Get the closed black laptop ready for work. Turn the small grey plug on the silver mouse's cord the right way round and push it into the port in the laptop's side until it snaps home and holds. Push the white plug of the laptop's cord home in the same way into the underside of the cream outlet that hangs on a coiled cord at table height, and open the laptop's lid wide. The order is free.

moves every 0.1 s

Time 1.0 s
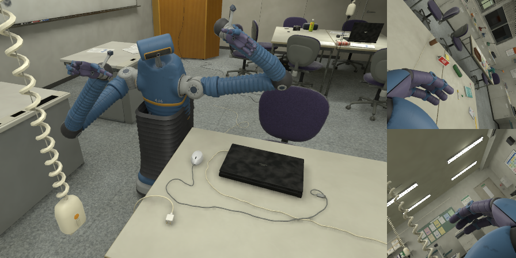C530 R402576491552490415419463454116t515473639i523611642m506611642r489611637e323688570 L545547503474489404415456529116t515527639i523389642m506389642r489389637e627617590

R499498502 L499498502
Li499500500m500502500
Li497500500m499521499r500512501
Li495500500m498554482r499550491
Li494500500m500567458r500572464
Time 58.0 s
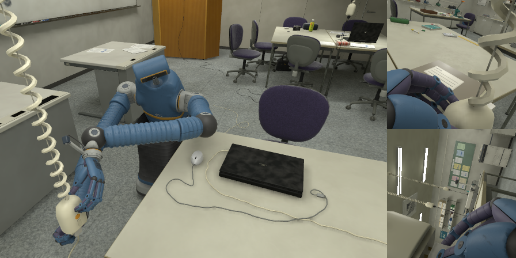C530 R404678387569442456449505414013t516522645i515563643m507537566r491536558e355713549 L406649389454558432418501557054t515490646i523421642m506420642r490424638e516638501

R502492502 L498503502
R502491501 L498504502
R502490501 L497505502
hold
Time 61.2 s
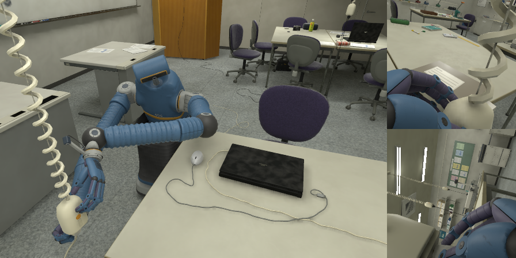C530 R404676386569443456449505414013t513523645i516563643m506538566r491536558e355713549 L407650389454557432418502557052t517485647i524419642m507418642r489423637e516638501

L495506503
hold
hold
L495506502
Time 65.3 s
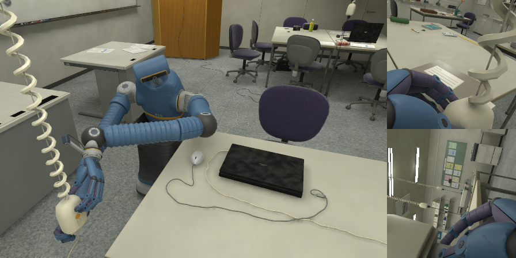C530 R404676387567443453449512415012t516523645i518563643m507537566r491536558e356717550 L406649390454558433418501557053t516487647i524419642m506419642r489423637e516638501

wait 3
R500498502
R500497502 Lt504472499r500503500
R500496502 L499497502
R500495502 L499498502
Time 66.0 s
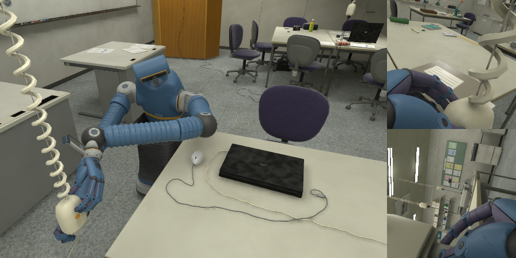C530 R404676387567443453449512415012t515524646i518563643m507537566r491536558e356717550 L406649390454558433418501557054t517488646i524419642m506419642r489423637e516638501

hold
Rt500524498i501474489 L500498502
R501496503t500508500i500491497
R501497502t501500500i500501500
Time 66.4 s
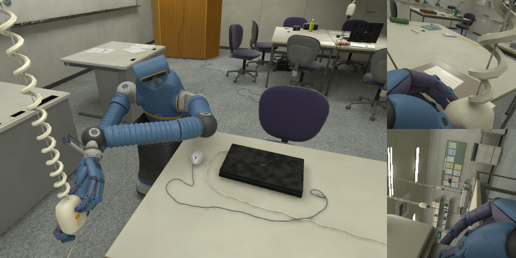C530 R404676387567443453449512415013t515523645i518564643m507537566r491536558e355717550 L406649390454558432418501557054t517488646i524419642m506419642r489423637e516638501

R501497502t500499500
Lt503479500i498516497m499510498
Rt499500500i501500500 Lt501493501i499505500m500503500r500501500
Rt499498500i501502500 Lt500500501i500499500m500499500r500499500
Rt498492500i499506500m500499502r500498503 Lt500501500
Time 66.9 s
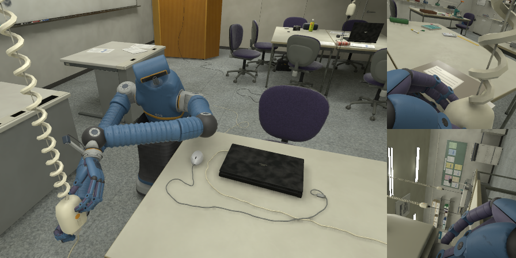C530 R404676387567443453449511414016t517521645i518567643m507537566r491536558e355717550 L406649390454558433418501557057t517489646i524418643m506418643r489423637e516639501

Rt497486499i498510499m500499505r500497507 Li500499500m500499500r500499500
Rt498487498i498506499m500497507r500496508 Lt500501499m500499500r500499500
Rt499494498i498502499m500499509r500499507 Lt500502500i500497500m500497500r500497500
Rt500500499m500500506r500499505 Lt499509498i500494499m500493499r500491500
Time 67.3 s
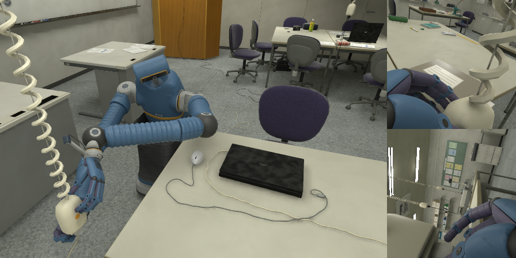C530 R404676387567443453449511414033t515507644i516575642m506534572r491532566e356717550 L406649390453558433418500558061t517492646i524416643m506416643r489421637e516639501

Rm500500504r500500504 Lt498516496i499490499m500492499r501488500
Rm500500503 Lt498516498i499490500m500491500r501487500
Lt499513499i499490500m500491500r501489500
Rm500500503 Lt499509498r500492500
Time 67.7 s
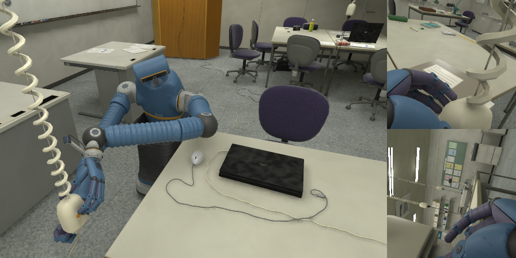C530 R404676387567443453449511414031t516509644i515574642m506535576r491532570e356717550 L406649390453558433418500558090t515509643i523404642m506404642r489405638e516639501

Rm500500503 Lt500506498i500498500m500497500
hold
Lm500501500
Rm500499502
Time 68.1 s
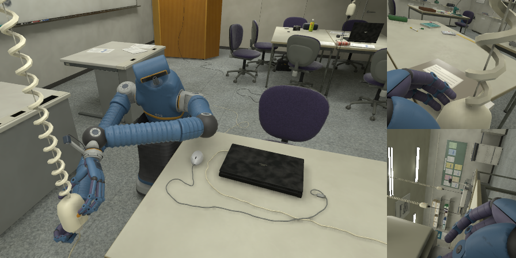C530 R404676387567443453449511414031t516509644i515574642m506536578r491532570e356717550 L406649390453558433418500558097t515514643i523402642m506402642r489401638e516639501

hold
hold
R499498503
R495500505
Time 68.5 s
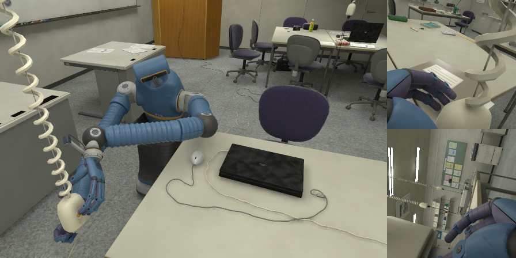C530 R404676387567443453449511414031t516509644i515574642m506535578r491532570e355717550 L406649390453558433418500558098t515515641i523402642m506402642r489401638e516639501

R490503509
R484505515
R480505521t499502500i500499500m500499502
R478504529500500501500t499505500i500495500 L499497501
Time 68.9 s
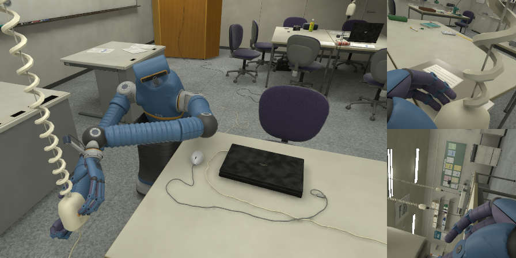C530 R396679394567443452449512415030t516510644i515573642m506535579r491532570e349724555 L406649390453558433418500558098t515515641i523402642m506402642r489401638e516639501

R477501536501499502500t499509500i500492500
R481500544504498505500t499511500i500490500
R487499550506497509500t499512500i500489500 L500497502
R492498554506496512500t499512500i500489500 L502495505
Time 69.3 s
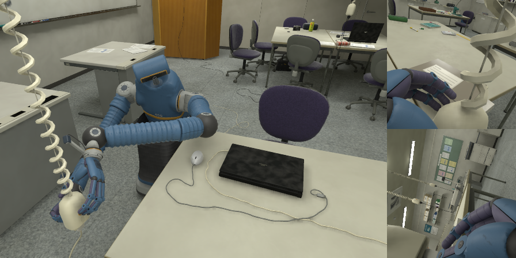C530 R389681413573454450450513414011t516522644i515561642m506535579r491532570e340742570 L406649390453558433418500558098t515515641i523402642m506402642r489401638e516639501

R493497555507495513500t499511499i500489500 L505491509
R495497556507495513500t499503500i500497499m501499500r500500499 L509486515
R495498554507496513500t499504500i500496499m501499497r500500497e457502532 L514483520
R496498543506496511500t499502500i500498500m500499501r500500501e460495525 L520481525
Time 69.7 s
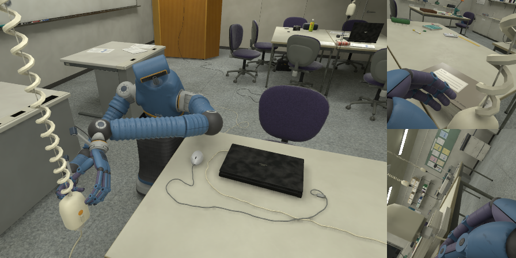C530 R387682436583474450452514413001t516528645i515554641m507535579r491532569e327750585 L411644397453557433418500558098t515515641i523402642m506402642r489401638e522637502

R497497531504496508500t499501499i500499500r500500501e468492517 L526480529
R499500516t499504499i500498499m500500499r500500499e481494509 L531481531
R500499505501499501500t499502499i500498500m500500502r500500501e491496503 L533482531
Rt499502499i500499500m500499502r500500501 L528484527
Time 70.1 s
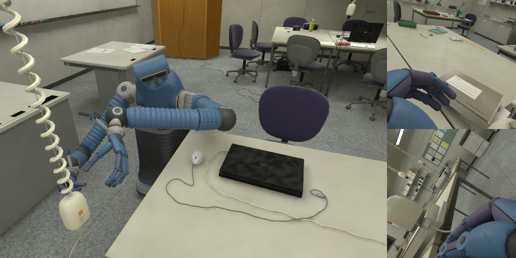C530 R387682442585480451453515413000t517531644i515552642m506536580r491531570e319749590 L425636409453557433418500558098t515515641i523402642m506402642r489401638e538634506

Rt499503499i500497499m500499499r500500499 L520487520
R499498501t499500499i500499501m500499501r500500501 L510493511
Rr500500501
Rr500500501
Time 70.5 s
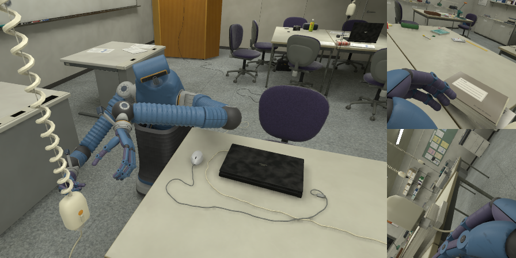C530 R386682442585480452454515413000t517534644i515551643m506535581r491531571e319748590 L428635413453558433418500558098t515515641i523402642m506402642r489401638e544633508

Rt498498499
hold
L500497502
hold
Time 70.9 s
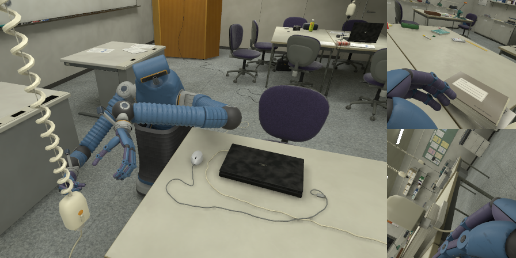C530 R387682442585480452454514413000t517534644i516551643m506535581r491532571e319748590 L429634413453558433418500558098t515515641i523402642m506402642r489401638e544633508

R499497500
hold
R500497501 L500497501
hold
hold
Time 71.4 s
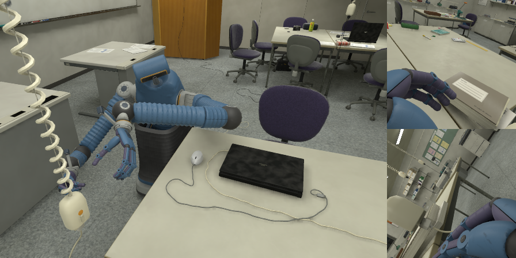C530 R386682441585480452454514413000t517534644i516551643m506535581r491532571e319748590 L429634413453558433418500558098t515515641i523402642m506402642r489401638e544633508

R500495501 L499495502
R500488502499500500500e510498499 L500488503499500500500e496499499
R500480502e516494500 L500480504e496495499
R501474503e517485501 L501473504e496488501
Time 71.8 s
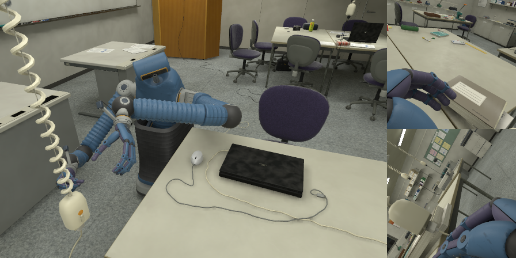C530 R386675442585480452454513412000t517534644i516551643m506535581r491532571e322747589 L429628414452557433418500558098t515515641i523402642m506402642r489401638e544631509

R500474502500500501500e517481502 L500473503499500500500e494485501
R499471501e517479501 L499471502e494483501
R500473501500500500500e514478501 L499473501e493483502
R500478501e510478503 L499477501e494483502
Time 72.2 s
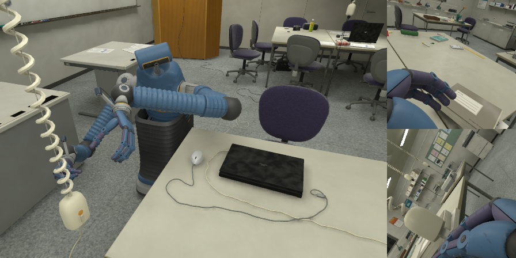C530 R387663442585480452454513412000t517534644i516551643m506535581r491532571e329737590 L429616414452556432418501558098t515515641i523402642m506402642r489401638e543622510

R500481501t498497500e508478504 L499480501e495483502
R499479501e508477504 L499479501e495482502
R499478501e508476504 L499478501e495482502
R500477501e508475503 L499477502e495481503
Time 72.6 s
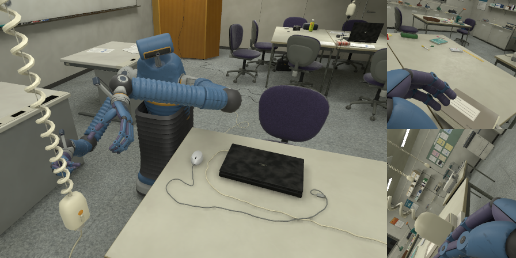C530 R387655442585480452454513412000t516532644i516551643m506535581r491532571e332727591 L429607414452556432418501558098t515515641i523402642m506402642r489401638e543613512

R500479501e508476503 L499479502e495481503
R500481501e507477504 L499481501e495482502
R500481501e507477504 L499481500e495483502
R499479501e508476503 L500479500e494483502
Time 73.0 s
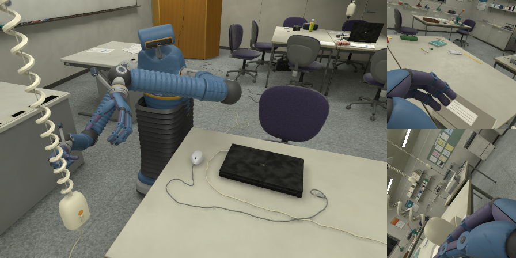C530 R387647442585480452454513412000t516532644i516551643m506535581r491532571e335717593 L429600414452556433418500558098t515515641i523402642m506402642r489401638e542604514

R499479501e508476503 L500478501e494482502
R500480501e508477502 L499480501e494482502
R500482501e508479502 L499482501e494484502
R499483500e510480502 L499483500501500500500e493486501
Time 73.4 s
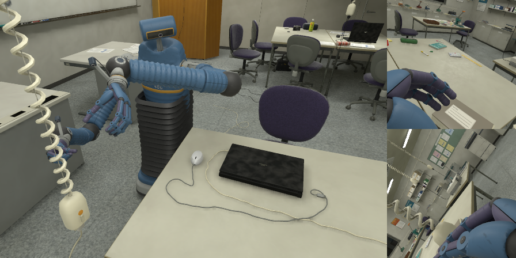C530 R387639442585480452454513412000t516532644i516551643m506535581r491532571e339708594 L429591414453557433418500558098t515515641i523402642m506402642r489401638e541595516

R499484500t499500499e511480502 L498484500e493486501
R500487501501500499500e511481504 L498487500e494487501
Rt499499499e511488503 Le495494500
R499499501 L499498500
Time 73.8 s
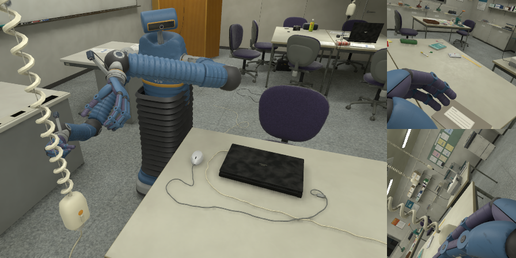C530 R387635442585480452454514412000t517534644i516551643m506535581r491532571e343700596 L429587414452557433418500558098t515515641i523402642m506402642r489401638e541589517

L499502500
hold
L500493502500500500500
L500493503
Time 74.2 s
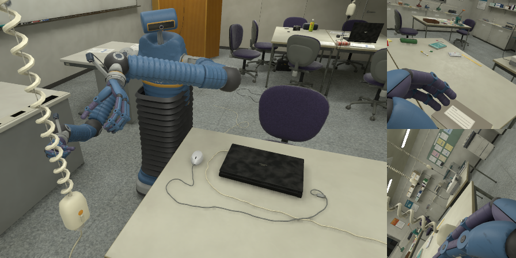C530 R386636441585480452454514413000t517534644i516551643m506535581r491532571e344701596 L428589413452557433418500558098t515515641i523402642m506402642r489401638e540589516

hold
Lt500502500i499498501m499509499r500503500
Lt500505499i496494500m498530489r500525496
Lt500509498i494490500m499552465r500554476
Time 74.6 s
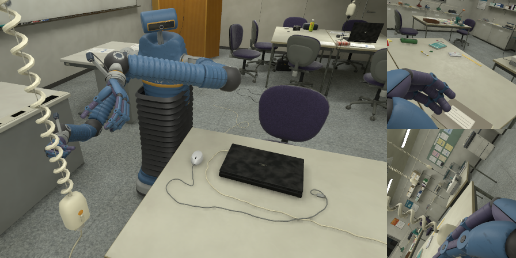C530 R386636441585480452454514413000t517534644i516551643m506535581r491532571e344701596 L429588413452557433418500558093t515518641i520397643m505425635r489418635e540589517

Lt500509498i493490500m501549452r501559448
Rt498498500m500499500 Lt500507498i496494500m502529454r502539444
Lr502513466
Lm501503489
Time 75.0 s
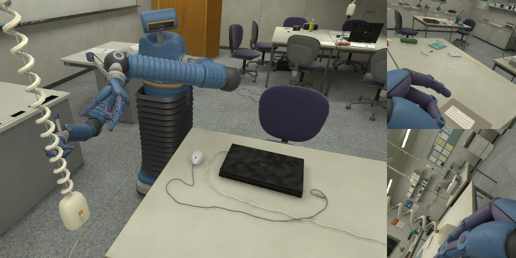C530 R386636441585480452454514413000t516532644i516551643m506534581r491532571e344701596 L429588413452557433418500558085t515527639i515389643m506465583r491469577e540589517

Lm500501496r500500493
Lr500499493
Lm500500499e497492501
Le499478505
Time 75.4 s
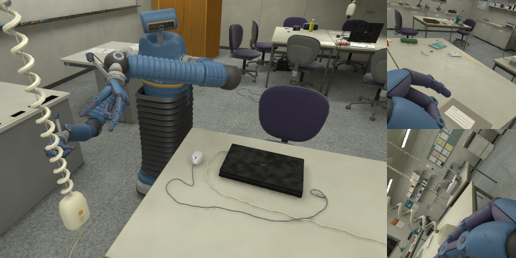C530 R386636441585480452454514413000t516532644i516551643m506534581r491532571e344701596 L429588413453557433418500558085t515527639i515389643m506466580r491468570e540587517

Le499472507
Re504499498 Le497474507
Le497476507
Le495476507
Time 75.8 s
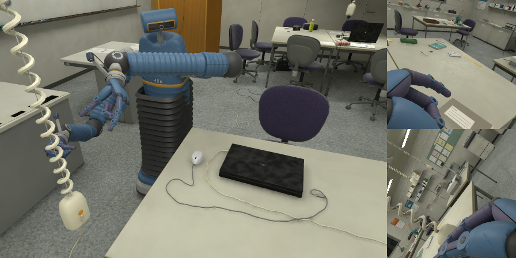C530 R386636442585480452454514412000t516532644i516551643m506534581r491532571e345701596 L428588413452557433418500558085t515527639i515389643m507466580r491468570e541575521

Le493473508
Le492474508
Le491473509
R501499501500501501500 L502498503501500501500t500493503i500502500e495480508
